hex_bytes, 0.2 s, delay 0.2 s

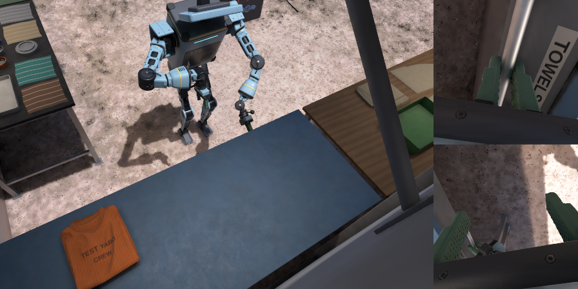R -7 1389 1254, 9 98 -15, -50 18 85, 90. L 340 1611 1188, 43 53 -73, 27 -85 -46, 14. Base. Camera 2323, 5 83 56, 100 -6 0

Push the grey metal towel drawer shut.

8008008008008008002FA80180A810800800800FFF800800800
